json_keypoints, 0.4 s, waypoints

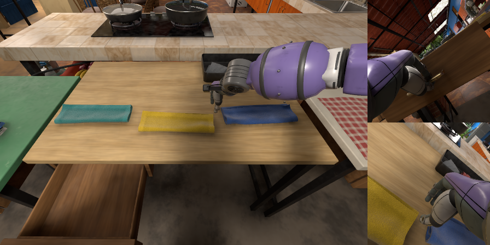R 637 -122 874, -1 0 -100, 100 4 -1, 32, tips 15 23 125, 21 71 125, 4 70 125, -12 71 122. L 173 304 704, 73 0 -68, -68 0 -73, 0, tips 15 -45 123, 22 -54 125, 4 -51 125, -12 -55 122. Base. Head 0 49. Camera 168 1 1306, 66 0 -75, 0 -100 0
{"right": {"points": [637.3, -121.7, 993.7, 610.5, -122.7, 873.8, 662.9, -120.3, 873.5], "thumb": [15.0, 22.9, 124.5], "index": [21.0, 70.6, 125.2], "middle": [3.9, 70.1, 124.9], "ring": [-12.4, 71.0, 121.7]}, "left": {"points": [85.2, 303.1, 785.9, 165.9, 303.6, 696.5, 179.6, 303.5, 711.1], "thumb": [15.4, -45.3, 122.9], "index": [21.9, -54.1, 124.8], "middle": [3.6, -51.2, 124.6], "ring": [-12.3, -55.4, 122.0]}, "base": [0.0, 0.0, 0.000], "head": [0.001, 0.850]}

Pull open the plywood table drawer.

{"right": {"points": [636.2, -122.2, 994.4, 609.4, -123.1, 874.5, 662.1, -120.8, 874.3], "thumb": [15.0, 23.0, 124.0], "index": [21.4, 71.0, 125.3], "middle": [3.8, 70.1, 124.9], "ring": [-12.4, 71.0, 122.4]}, "left": {"points": [66.6, 301.3, 789.0, 147.1, 301.5, 699.5, 160.8, 301.5, 714.1], "thumb": [21.3, -80.4, 101.3], "index": [18.9, -32.0, 114.2], "middle": [4.7, -41.8, 119.3], "ring": [-11.4, -48.1, 118.7]}, "base": [0.1, 0.1, 0.000], "head": [0.002, 0.849]}
